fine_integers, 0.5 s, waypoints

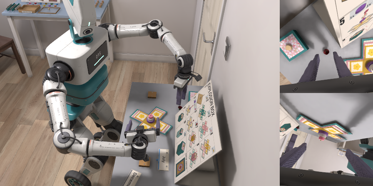R 456 -133 83, -27 91 -33, -92 -34 -18, 128. L 577 108 70, 0 0 -100, -18 -98 0, 45. Base. Camera 792 -973 1046, -30 70 -65, 92 39 -1
45588,-13304,8322,-17706,10777,10890,12800,57740,10777,7007,31272,-2819,12,4477,0,0,0

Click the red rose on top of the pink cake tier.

47471,-14236,10935,-14643,10447,14164,12800,57736,10777,7003,31270,-2820,6,4477,-15,-4,1
